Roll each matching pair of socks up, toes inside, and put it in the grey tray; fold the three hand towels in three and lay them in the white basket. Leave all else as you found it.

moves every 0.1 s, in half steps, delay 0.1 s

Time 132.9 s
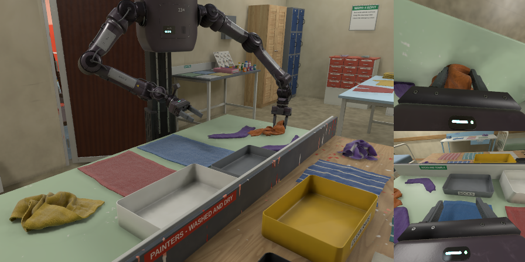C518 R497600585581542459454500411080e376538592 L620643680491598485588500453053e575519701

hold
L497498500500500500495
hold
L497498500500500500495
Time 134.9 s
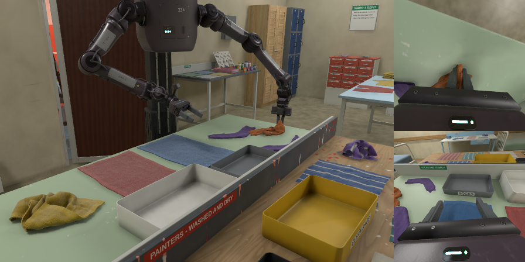C518 R497600585581542459454500411080e376538592 L621643680491598484588500453010e574519701

hold
L497498500501500498497
hold
L497500500500500500500
hold
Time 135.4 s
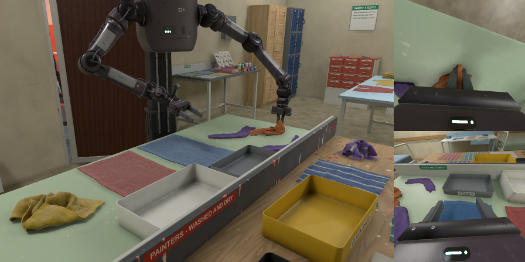C518 R497600585581542459454500411080e376538592 L621643680492599485588500453010e575519702

hold
hold
L496484499500500500497
L494468498
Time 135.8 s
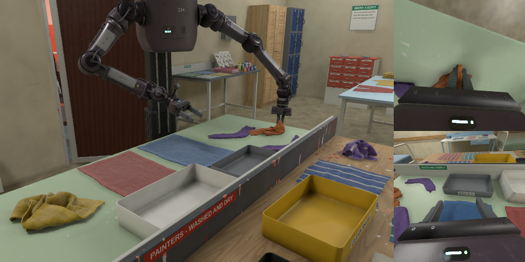C518 R497600585581542459454500411080e376538592 L620643680491598485588500453010e574519701

L492450494497500500500
L488434489496500502500
L487424488496500502500
L485422484494500501500
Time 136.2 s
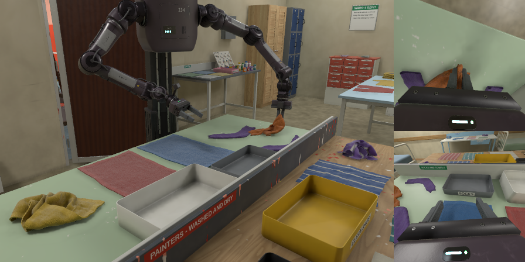C518 R497599585581542459454500411080e376538592 L619632678491598483588500453009e577509709

L481422482492500501500
L478422479488498503500
L476424475486498502500
L476424472486498502500
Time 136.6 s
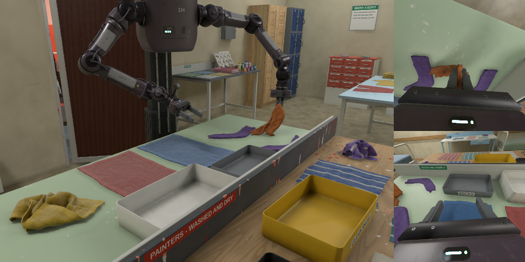C518 R497600585581542459454500411080e376537592 L615615674490597476589498454009e578493717

L471424472486498502500
L470426471484498501500e487438518
L468428469486498502500e483446520
L467430467486498502500
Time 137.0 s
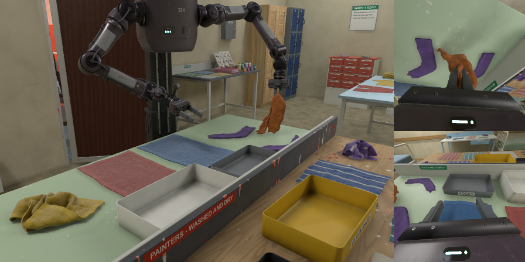C518 R497600585581542459454500411080e376538592 L610599667489594466589494455009e576477721

L467434467486498502500
L467436464486498502500
L467438461487498501500
L465440460487496501500
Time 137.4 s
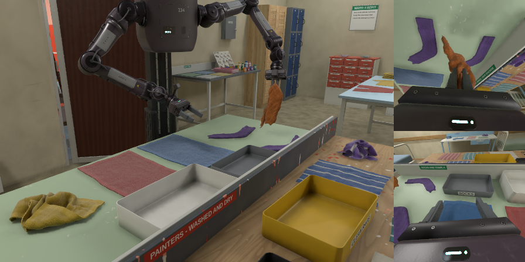C518 R497600585581542459454500411080e376538592 L603584659489590457590491458009e572466724

L464440457486496499500
L463442456484498501500
L460444453486498502500
L459446451487498501500
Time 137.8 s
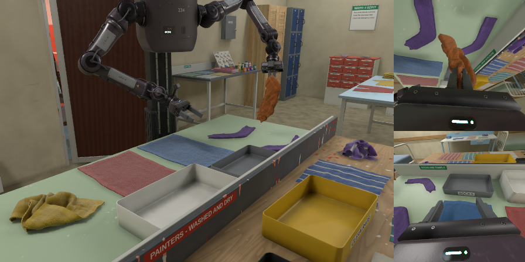C518 R497600585581542459454500411080e376538592 L595572650489585448591487461009e567459728

L458446450487498501500
L456448448486498502500
L459454451487498501500
L463462456490498500500
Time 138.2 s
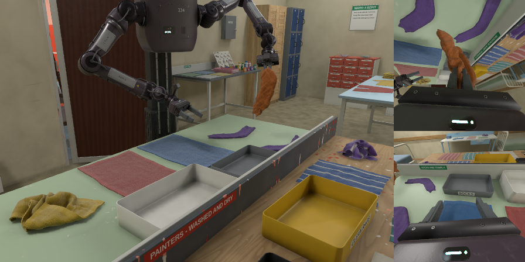C518 R497600585581542459454500411080e376538592 L586560638490579440592484464009e563455730

L470472466492498501500
L481482479493498500497
L490490490
hold
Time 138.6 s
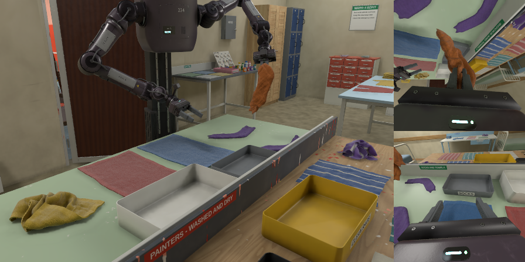C518 R497600585581542459454500411080e376538592 L581555632490576435592483466009e562455732

hold
hold
hold
hold
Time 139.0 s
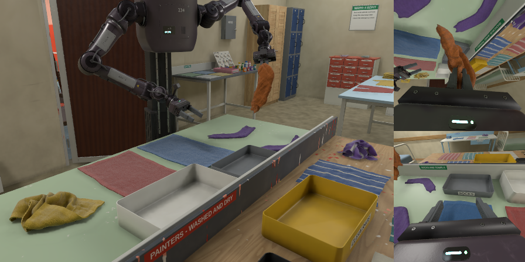C518 R497600585581542459454500411080e376538592 L581555632490576435592483466009e562455732

hold
hold
hold
hold
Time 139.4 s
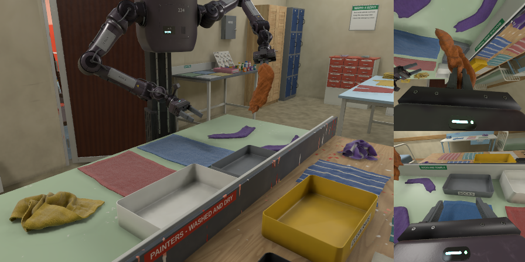C518 R497600585581542459454500411080e376538592 L581555632490576435592483466009e562455732

hold
hold
hold
hold
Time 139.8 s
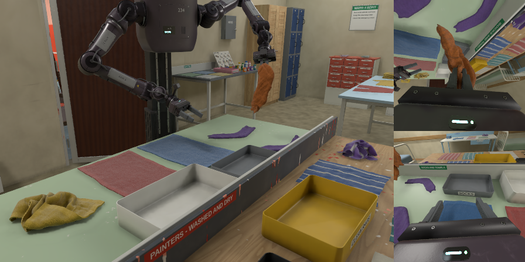C518 R497600585581542459454500411080e376538592 L581555632490576435592483466009e562455732

hold
hold
hold
hold
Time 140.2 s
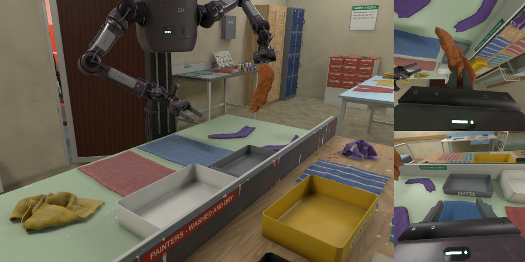C518 R497600585581542459454500411080e376538592 L581555632490576435592483466009e562455732

hold
hold
hold
L490498493504500498500
L483498483508498496500
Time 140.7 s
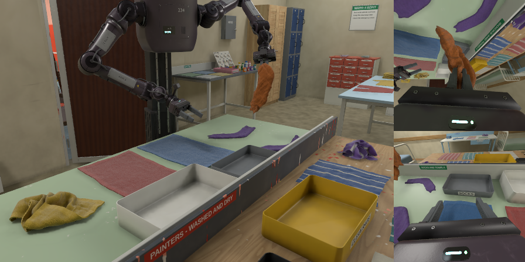C518 R497600585581542459454500411080e376538592 L581555632490576435592483466009e562455732

L472500470513496492500
L462500460517496487500
L458498455521496485500
L458498455522494486500
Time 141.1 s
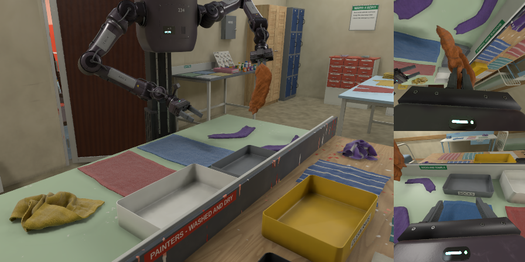C518 R497600585581542459454500411080e376538592 L576555625496582442592481466009e566459729

L462498457519494487500
L467498461517496487500
L472498470515496489500
L478498479513496492500e526604430
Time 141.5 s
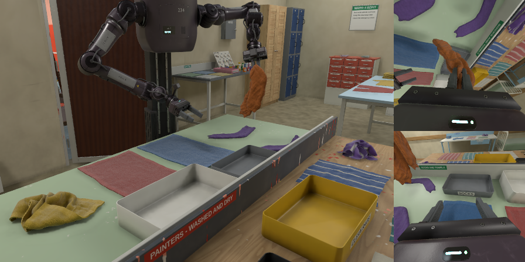C518 R497600584581542459454500411080e376538592 L568555615506589455591477466009e577480719

L482500484509498494500
L482498484509498494500e513550438
L479500485509498494500e514524433
L481498482507498493500e516490437
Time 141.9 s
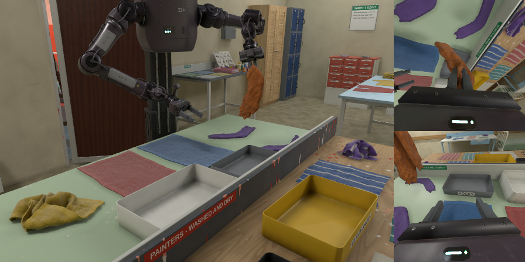C518 R497600585581542459454500411080e376538592 L564555611511592462591475466009e581497705

L483498483507498493500e517468443
L482498484508498496500e514460443
L483496485508498496500e509458443
L486496485509498494500e506458437
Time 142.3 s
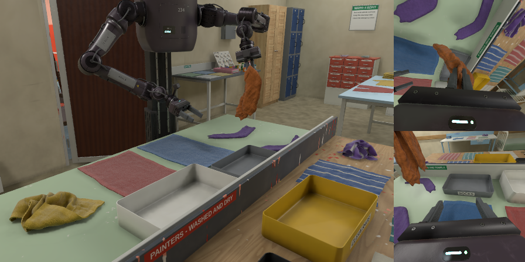C518 R497600584581542459454500411080e376538592 L561555607515594468590474466009e585492692

L485498484509498494500e504456436
L473498473513496492500e495440408
L464496461518496488500e478420370
L461494455521496485500e456416357
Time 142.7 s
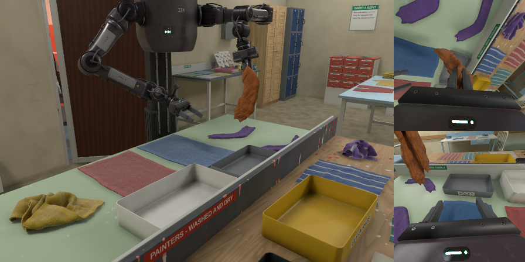C518 R497599585581542458454500411080e376538592 L557555602520595476590473466009e585481677

L460494453522494484500e438422364
L458494455521494485500e424432376
L459494458521494485500e413446388
L459494458521496485500e403460395
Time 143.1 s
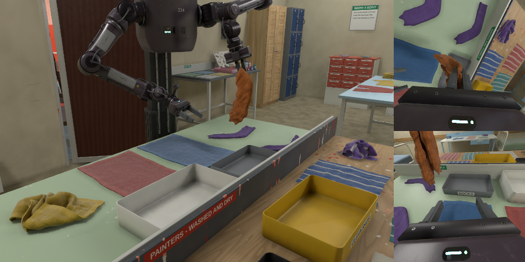C518 R497600584581542458454500411080e376538592 L549554591531595493588468464009e573464648

L459494458521496485500e393468405
L458494455519496487500e383476416
L458496455519496487500e376486425
L462494460519496487500e375498437
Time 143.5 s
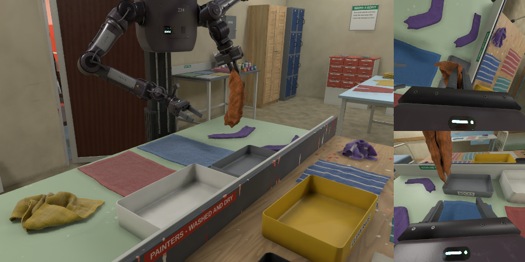C518 R497600584581542459454500411080e376538592 L540554581541591509586465462009e550456627

L469494465518496488500e380508450
L476496475511496491500e405512468
L485496484506498495500e435514480
L495496496e467508491
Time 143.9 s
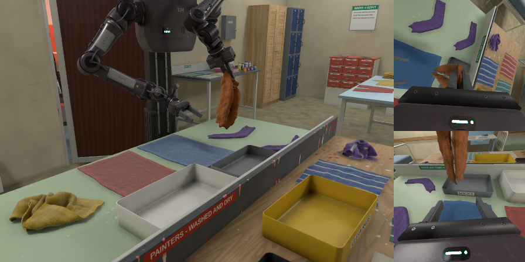C518 R496600584581542459454500411080e376538592 L533553573548585523584463461009e525456616

L500498503
hold
hold
hold
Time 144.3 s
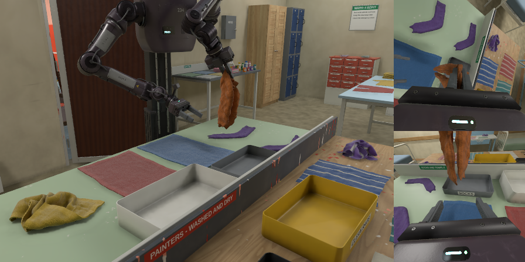C518 R497600584581542459454500411080e376538592 L532552572549584524584463460009e521457616

hold
L502500504
L505500506
hold
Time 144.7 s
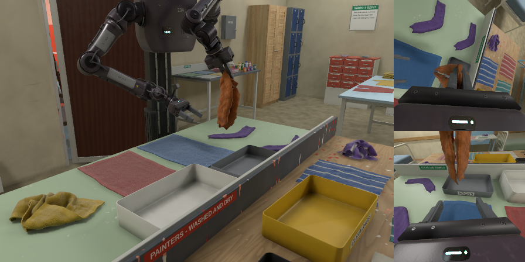C518 R496600584581542459454500411080e376538592 L532553572549584524584463460009e521457616

hold
hold
L499498504
hold
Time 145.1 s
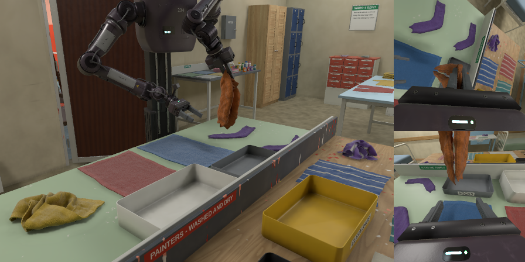C518 R497600584581542459454500411080e376538592 L532553572549584524584463460009e522457616

hold
hold
hold
hold
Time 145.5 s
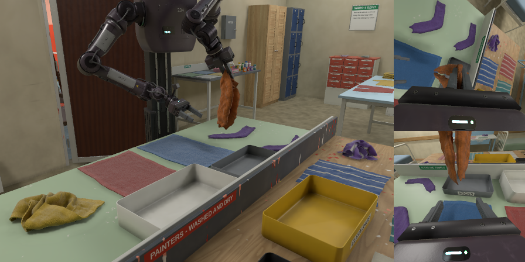C518 R496600584581542459454500411080e376538592 L532553572549584524584463460009e522457616

hold
hold
hold
hold
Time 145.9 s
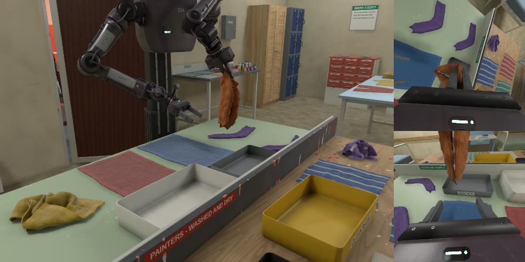C518 R496600584581542459454500411080e376538592 L532553572549584524584463460009e522457616

hold
hold
hold
hold
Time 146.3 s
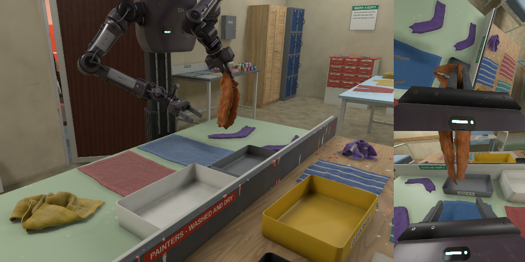C518 R496600584581542459454500411080e376538592 L532553572549584524584463460009e522457616

hold
hold
hold
hold
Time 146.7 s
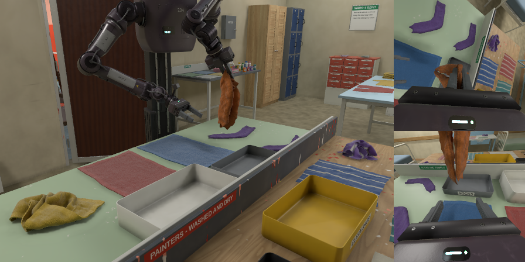C518 R496600584581542459454500411080e376538592 L532553572549584524584463460009e522457616

hold
hold
hold
R512490501
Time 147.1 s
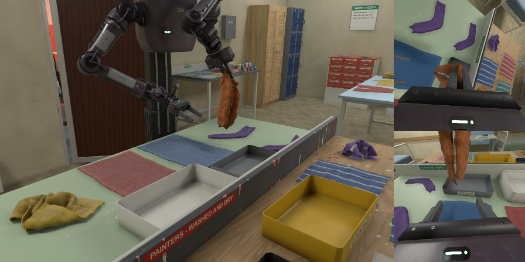C518 R496600584581542459454500411080e376538592 L532553572549584524584463460009e522457616

R525480496498502499500
R541472491498504496500
R554470487498506496500
R560474482498506496500e549518491
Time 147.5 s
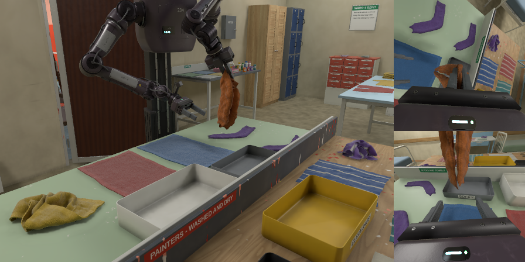C518 R502596583581540457453500412080e379539592 L532553572549584524584463460009e522457616

R562482476498506496500
R558496471
R556508471
R552518473
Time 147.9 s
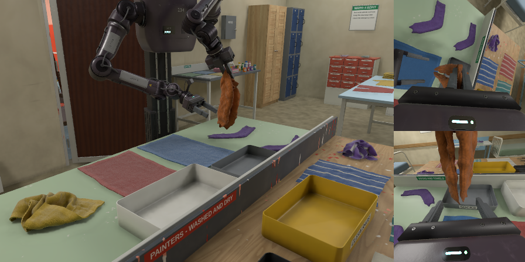C518 R515593577580538453450500414080e389543591 L532553572549584524584463460009e522457616

R546522477
R532520483
R519514491
R510506497
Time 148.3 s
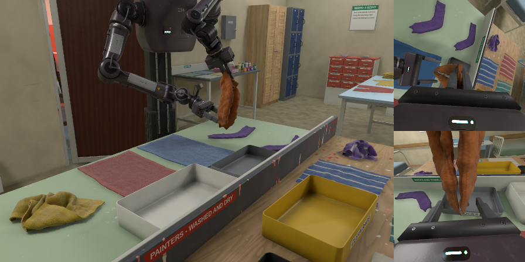C518 R525597571580538453450500414080e398546590 L532553572549584524584463460009e522457616

hold
hold
hold
hold
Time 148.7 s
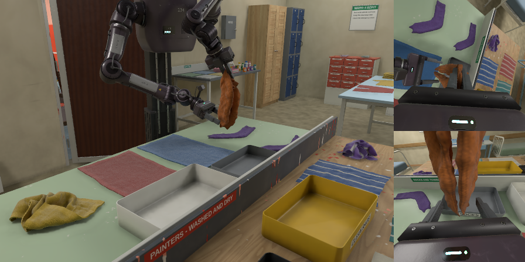C518 R526598571580538454450500414080e400546590 L532553572549584524584463460009e522457616

hold
R504500505
hold
hold
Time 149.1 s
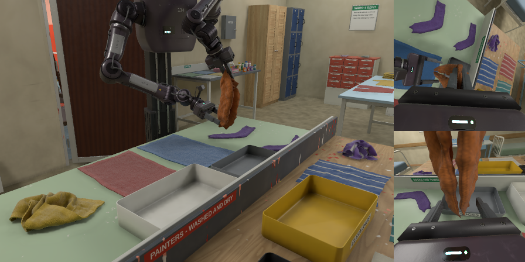C518 R526598571580538454450500414080e400546590 L532553572549584524584463460009e522457616

hold
hold
hold
hold
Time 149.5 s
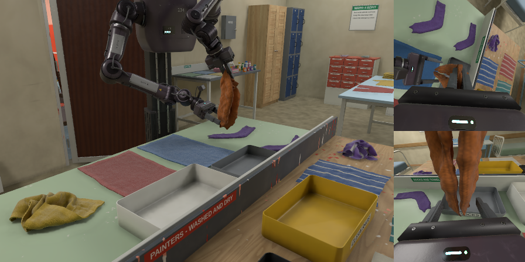C518 R526598571580538454450500414080e400546590 L532553572549584524584463460009e522457616

hold
hold
hold
hold
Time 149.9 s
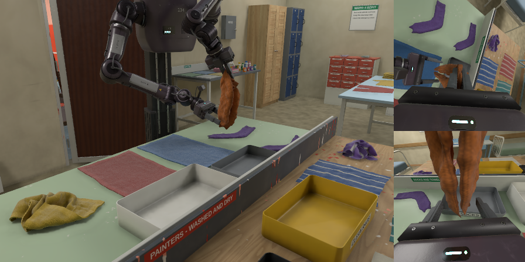C518 R526598571580538454450500414080e400546590 L532553572549584524584463460009e522457616

hold
R500498503498500499496
hold
R500500503500500500500
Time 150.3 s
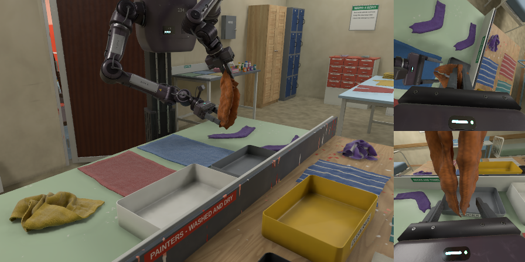C518 R526598571580537453450500413080e400546591 L532553572549584524584463460009e522457616

hold
R500498503
R500498503500500500496
hold
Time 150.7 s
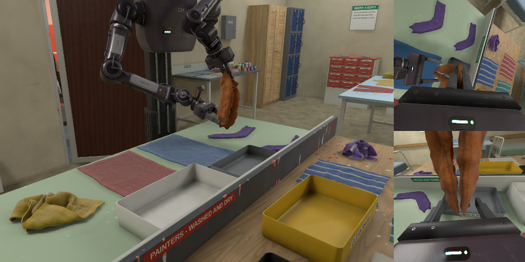C518 R526598571580537453450500414072e400546591 L532553572549584524584463460009e522457616

R500498503500500500496
hold
R500498503500500500496
hold
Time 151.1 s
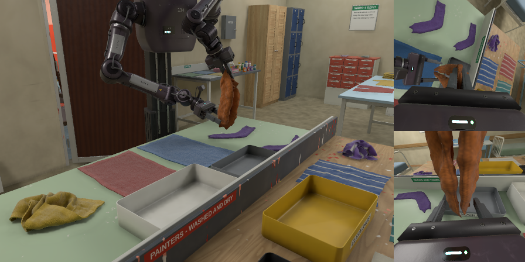C518 R526598571580538454450500414064e400546591 L532553572549584524584463460009e522457616

R499498502500500500496
hold
R500500503500500500496
hold
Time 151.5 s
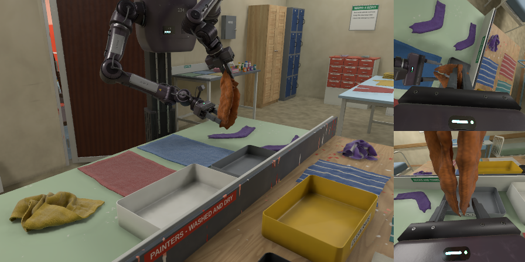C518 R526598571580538454450500414056e400546590 L532553572549584524584463460009e522457616

R500498503500500500496
R500498503
R500498503497500500496
hold
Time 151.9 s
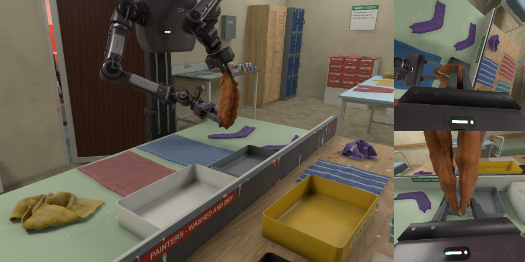C518 R526598571580538454450500414048e400546590 L532553572549584524584463460009e522457616

R500498503500500500496
hold
R500500503500500500496
hold
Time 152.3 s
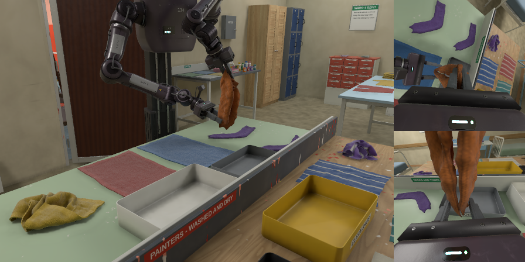C518 R526598571580537453450500414040e400546591 L532553572549584524584463460009e522457616

R499498504500500500496
R500498503
R500498503500500500496
hold
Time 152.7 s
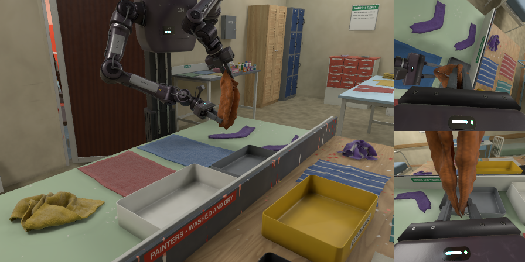C518 R526598571580538453450500414032e400546591 L532553572549584524584463460009e522457616

R500498503500500500496
hold
R500500503500500500496
hold
